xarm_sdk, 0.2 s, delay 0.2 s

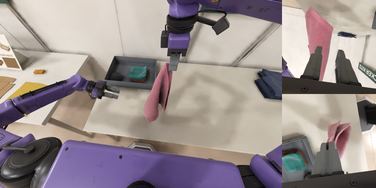R 399 -74 1250, 0 -14 -99, -100 10 -1, 3. L 397 185 1017, 0 -94 -34, 100 0 0, 28. Base. Head 7 57. Camera 113 9 1485, 54 7 -84, 12 -99 0
right.set_servo_cartesian([398.9, -74.0, 1249.6, -179.5, -7.8, -95.6])
right.set_gripper_position(25)
left.set_servo_cartesian([397.1, 185.4, 1016.6, 179.3, 70.0, 89.1])
left.set_gripper_position(257)
base.move(0.0, 0.0, 0.0)
head.move(6.9, 57.2)

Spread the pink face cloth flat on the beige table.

right.set_servo_cartesian([405.0, -74.5, 1248.0, -180.0, -8.0, -95.5])
right.set_gripper_position(0)
left.set_servo_cartesian([401.3, 185.4, 1014.8, 180.1, 70.0, 89.8])
base.move(-2.7, 0.0, -0.1)
